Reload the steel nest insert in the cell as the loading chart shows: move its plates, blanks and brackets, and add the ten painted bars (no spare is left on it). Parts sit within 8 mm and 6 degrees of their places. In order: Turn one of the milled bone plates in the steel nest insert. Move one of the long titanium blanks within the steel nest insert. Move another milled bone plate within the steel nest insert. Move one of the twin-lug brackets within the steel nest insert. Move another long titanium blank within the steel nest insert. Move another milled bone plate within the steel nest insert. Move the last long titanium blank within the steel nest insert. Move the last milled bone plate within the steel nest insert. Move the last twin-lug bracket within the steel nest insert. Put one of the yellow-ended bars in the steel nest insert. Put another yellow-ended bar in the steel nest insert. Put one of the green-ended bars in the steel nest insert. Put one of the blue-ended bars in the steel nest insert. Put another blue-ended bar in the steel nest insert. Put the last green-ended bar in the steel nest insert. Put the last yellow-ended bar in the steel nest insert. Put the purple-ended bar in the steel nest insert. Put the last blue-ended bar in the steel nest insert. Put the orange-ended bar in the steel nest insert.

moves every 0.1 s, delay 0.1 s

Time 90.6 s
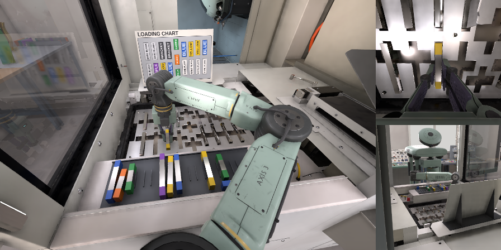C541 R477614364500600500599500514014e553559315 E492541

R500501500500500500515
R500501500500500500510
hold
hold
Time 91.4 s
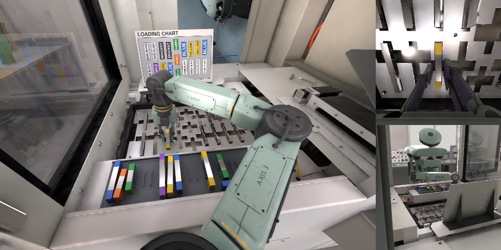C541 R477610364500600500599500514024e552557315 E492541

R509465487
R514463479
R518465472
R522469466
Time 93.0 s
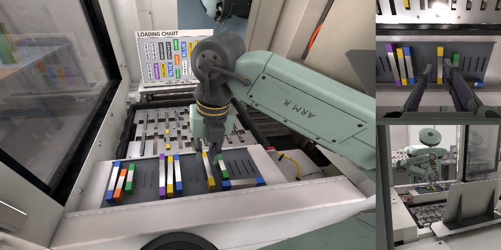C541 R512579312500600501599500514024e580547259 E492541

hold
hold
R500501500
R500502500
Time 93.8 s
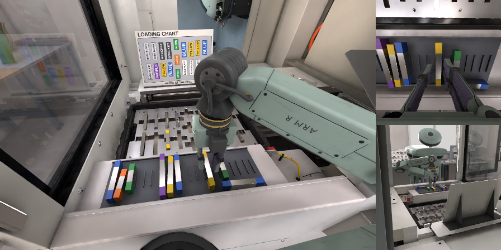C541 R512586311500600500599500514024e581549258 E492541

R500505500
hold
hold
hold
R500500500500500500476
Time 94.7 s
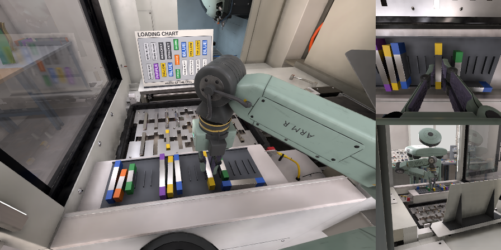C541 R512587311500600500599500514014e582550258 E492541

hold
R500495500
R500486501
R501477509
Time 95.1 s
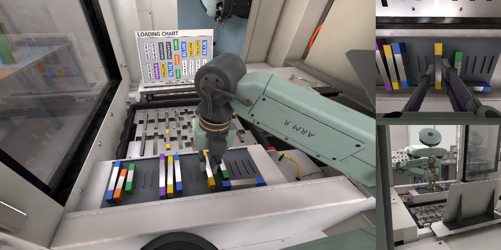C541 R513584311500600500599500514014e581549258 E492541

R503471522
R505476536
R506488548
R507499554
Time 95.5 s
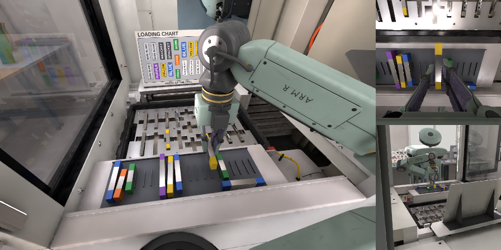C541 R514575325500600499599500514014e578543267 E492541

R507506555501500500500
R507510555
R507514553
R507517554
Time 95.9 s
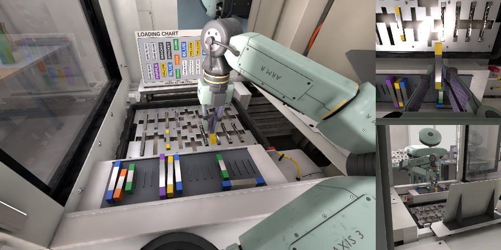C541 R517579348500600499599501514014e573544282 E492541

R507518552
R507519551
R507520551
R506522551
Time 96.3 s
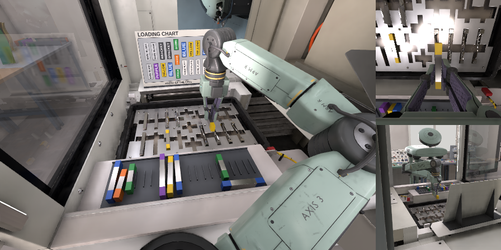C541 R520587370500600499599501514014e567548296 E492541

R506523551
R506524550
R506526550
R506527549
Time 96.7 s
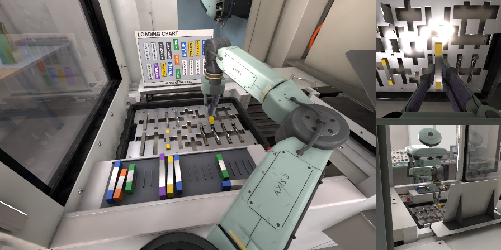C541 R523597391499600499599501514014e557554309 E492541

R506527545
R505525536
R503522525
R501515514
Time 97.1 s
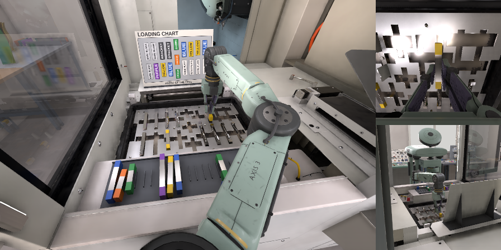C541 R525607406500600499599501514014e547560320 E492541

R500506505
hold
hold
R501500500
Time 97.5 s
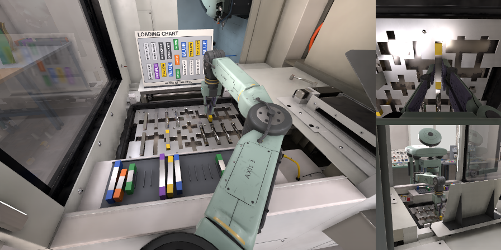C541 R525609407500600500599500514014e546561320 E492541

R501502500
R501503500
R500505499
R500505499
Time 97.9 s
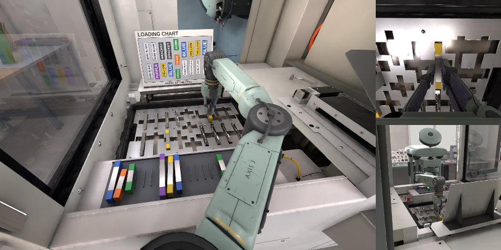C541 R525610407500600500599500514014e547561320 E492541

R500505500
R500505500
R500505500
R500505500
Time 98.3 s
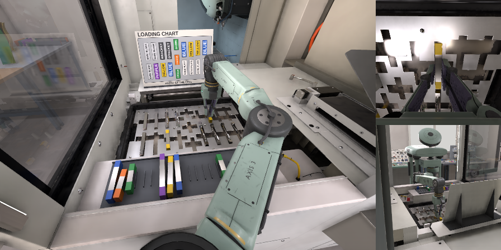C541 R525613407500600500599500514014e547562320 E492541

R500504500
hold
hold
R499501500500500500514
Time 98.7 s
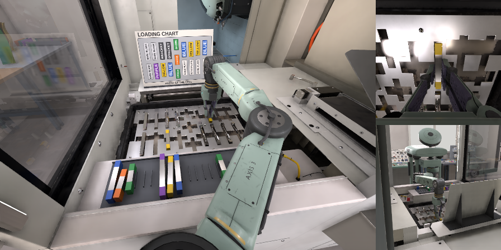C541 R525614407500600500599500514014e547563320 E492541

R499501500500500500510
hold
hold
R501497500
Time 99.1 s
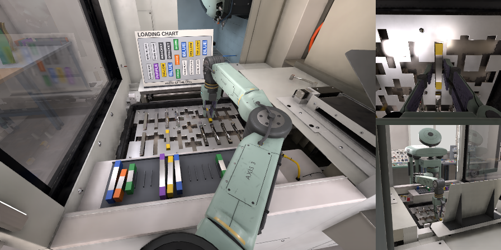C541 R525614407500600500599500514024e547563320 E492541

R500489499
R500480494
R500472482
R500469470
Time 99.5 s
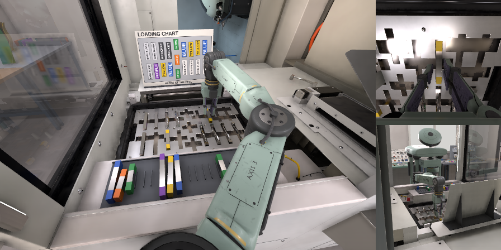C541 R525606404500600500599500514024e550559318 E492541

R499472461
R499476455
R499479452e528491468
R499480451
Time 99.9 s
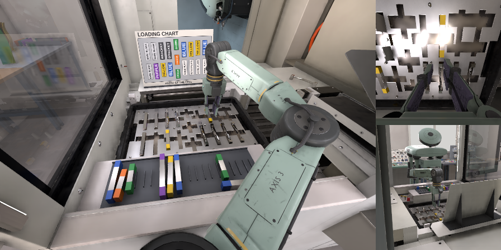C541 R524596386500600501599499514024e561553305 E492541

R499482450
R499484449
R499485448
R499485448
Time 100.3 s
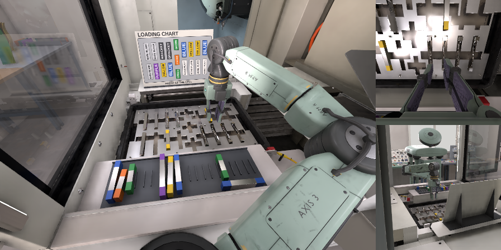C541 R524588362500600501599499514024e571550290 E492541

R499486449
R499488448
R499489448
R498490448
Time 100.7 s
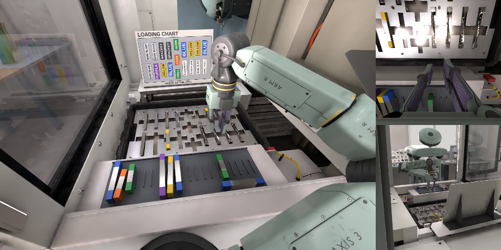C541 R524583343500600501599499514024e577547274 E492541

R498491447
R499492448e508498459
R499495451e503490454
R499498458e501493460
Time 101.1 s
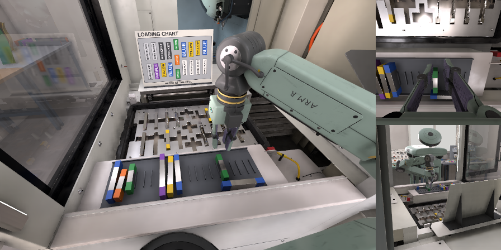C541 R523580321500600501599500514024e580545256 E492541

R499503468e502501472
R500505481
R500503492
hold
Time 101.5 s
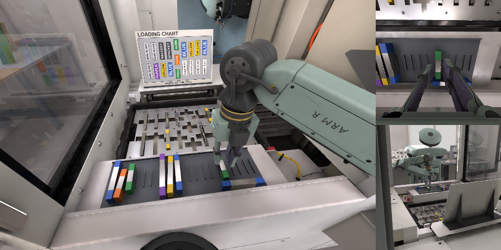C541 R523581312500600501599500514024e581546247 E492541

hold
hold
R500507500
R500513500
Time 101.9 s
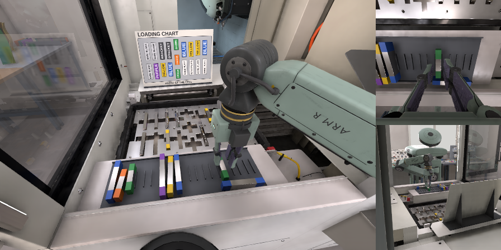C541 R523582312500600500599500514024e581546248 E492541

R500514500
R500510500
R500505500
R500502500
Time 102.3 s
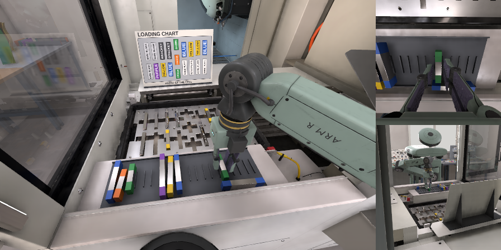C541 R523587312500600500599500514024e582548247 E492541

hold
hold
R500500500500500500476
hold
hold
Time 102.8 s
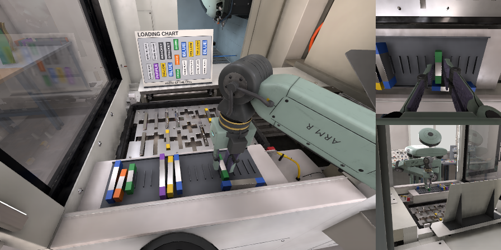C541 R523587312500600500599500514019e582548247 E492541

hold
hold
hold
R500498500
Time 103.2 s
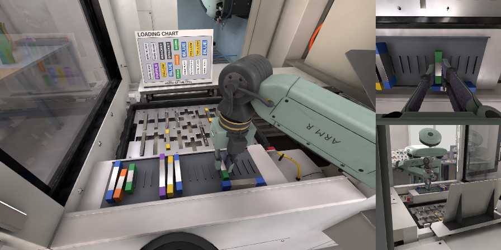C541 R523587312500600500599500514014e582548247 E492541

R500491501
R498483504
R493479517
R488481531
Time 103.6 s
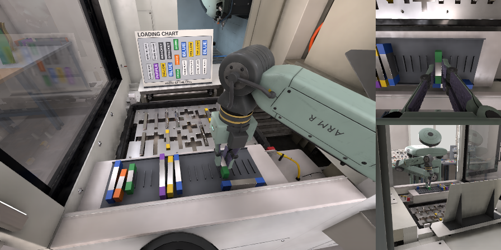C541 R522581315500600500599500514014e580545251 E492541

R483487542
R481495547e488492550
R481502549e488504555
R481510549e487508552
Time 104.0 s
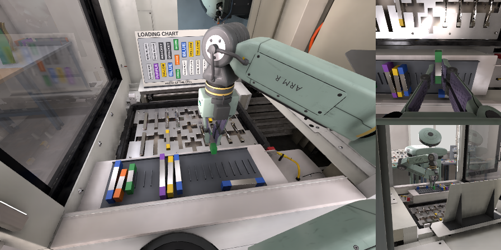C541 R514578334500600499599500514014e575541272 E492541

R482518546
R483525543
R486534536
R488542529
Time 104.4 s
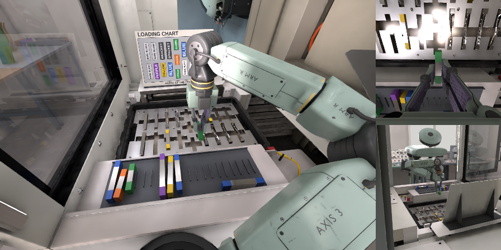C541 R507588352500600499599500514014e569544289 E492541

R492545520
R495544512
R498535505
R499524501
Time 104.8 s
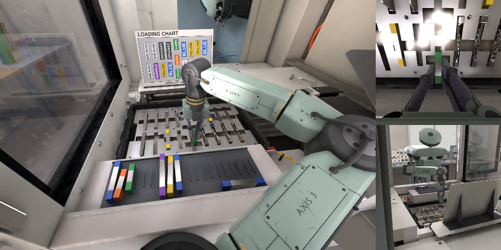C541 R505606358500600500599500514014e569551294 E492541

R500512500
hold
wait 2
R500500500
R500502500
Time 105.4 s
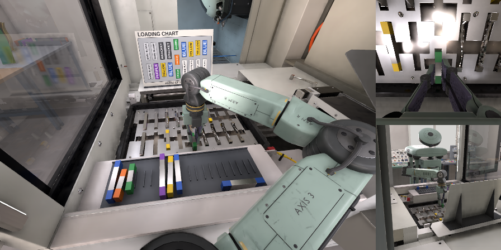C541 R505609358500600500599500514014e569553294 E492541

R500503500
R499505500
R499505500
R500505500
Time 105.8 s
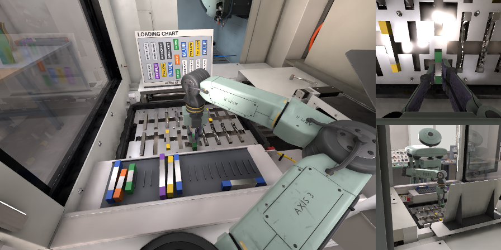C541 R504611358500600500599500514014e569554295 E492541

R500505500
R500506500
R500506500
R500505500
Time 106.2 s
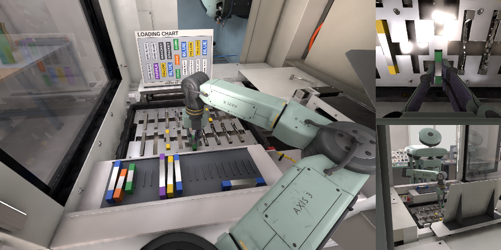C541 R504613358500600500599500514014e569555295 E492541

hold
hold
R500500500
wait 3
R500500500500500500515
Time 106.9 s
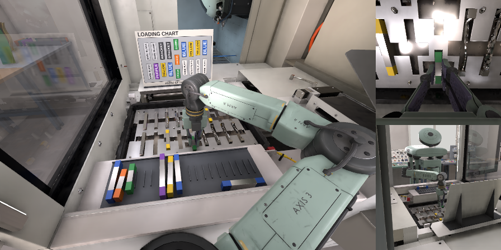C541 R504614358500600500599500514014e570555295 E492541

R500500500500500500510
hold
hold
hold
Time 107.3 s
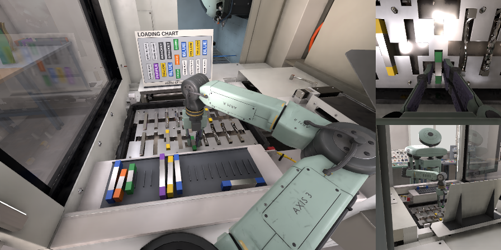C541 R504614358500600500599500514024e570555295 E492541

hold
R500492500500500500540
R500482499500500500540
R502469496500500500540
R505460491500500500540
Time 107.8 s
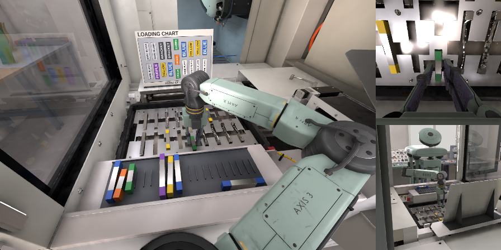C541 R505607357500600500599500514035e569552294 E492541

R511457481500500500540
R515460472500501500540
R518467465499501500540
R521472461499501500540
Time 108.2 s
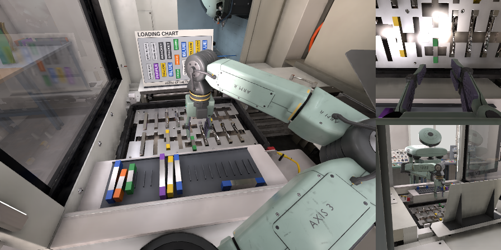C541 R509591349500600501599500513065e573544282 E492541

R523477457499500500540
R524482455499500500540
R524487455499501500533
R525489453
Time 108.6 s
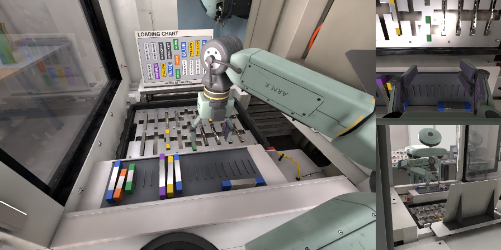C541 R519582331500600501599500512101e579544263 E492541

R526493453499501500500e508505445
R525497453e503502440
R523503456499501500500e497500438
R520508461e494502443
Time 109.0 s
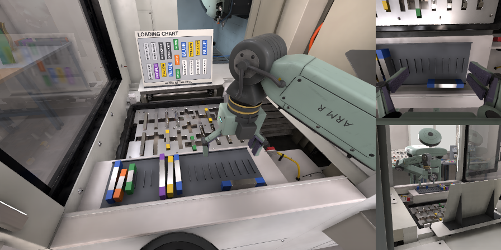C541 R529580311500600501599500511120e581546238 E492541

R513514475e496506464
R505517490e500508486
R502513499
hold
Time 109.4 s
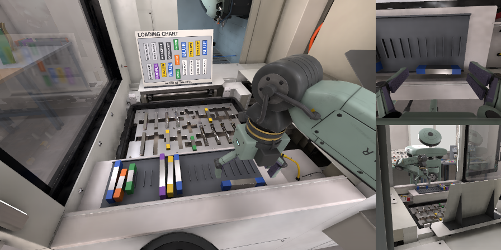C541 R534585302500600501599500511120e580549228 E492541

R500500500
hold
R500501500
R500504499
R500508497
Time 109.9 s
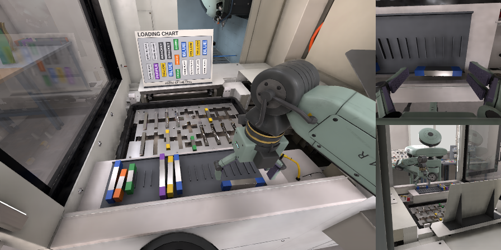C541 R534586303500600500599500511120e580549228 E492541

R500508498
R500506499
R500505500
R500505500
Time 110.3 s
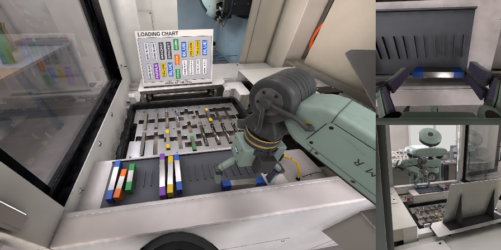C541 R534589302500600500599500511120e580551227 E492541

hold
R500501500
hold
hold
R500500500500500500460
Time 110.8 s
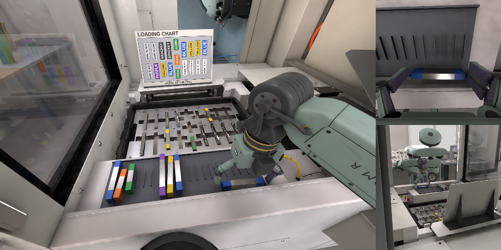C541 R534590302500600500599500511120e580551227 E492541

R500500500500500500460
R500500500500500500460
R500500500500500500460
R500500500499500500490
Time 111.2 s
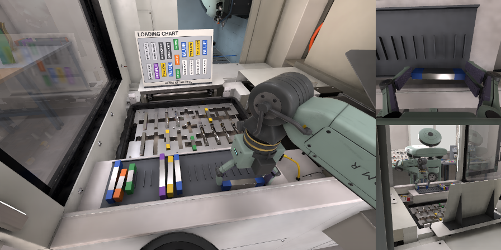C541 R534590302500600501599500511110e580551227 E492541

R500501500499500500490
R500496500500500500490
R500487500
R501478509500497500500
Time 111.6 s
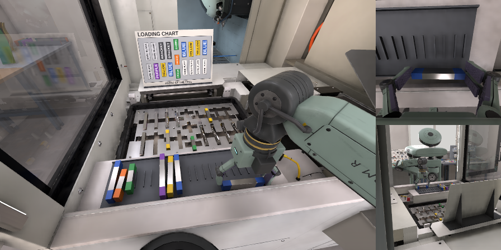C541 R534586302500600500599500511110e580550227 E492541

R503474525500490500500
R505480540500484500500
R506490549500480500500
R506500552500478500500e502500550
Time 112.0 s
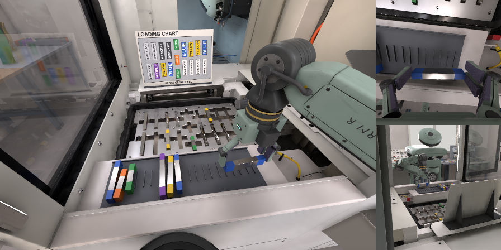C541 R536580319499600499594501535110e581547243 E492541

R506505554501477499500e496492543
R507508554501477499500e494493540
R507509553502478499500
R507511552502479500500
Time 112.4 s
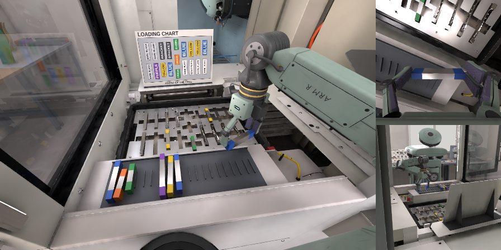C541 R539583339500600499580501560110e580546263 E492541

R507513552501478500500
R507514553501478500500
R506515552501479499500
R506516552501478499500
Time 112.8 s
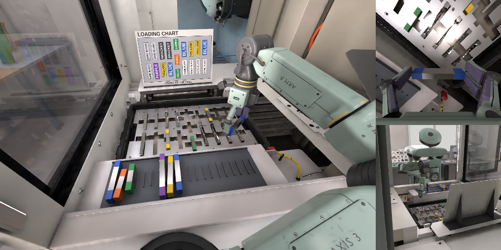C541 R541588361499600499557501582110e576551282 E492541

R506517551501478499500e483504536
R507517551502479500500e480499534
R507517550502479499500e478503535
R507518549502480499500
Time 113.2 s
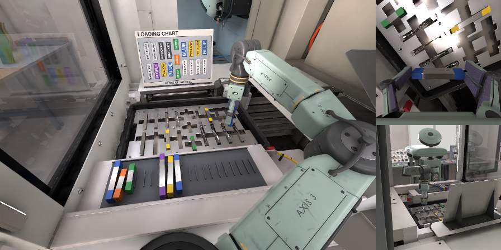C541 R544595383499600499529501596110e567553298 E492541

R506518547501481499500
R505516538501484499500
R504512529502487499500
R503507518502492499500
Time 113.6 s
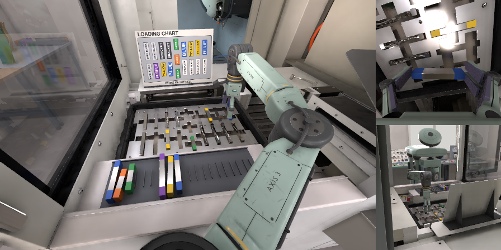C541 R546602399500600499505501600110e557558311 E492541

R501503507501497500500
hold
hold
R501499500
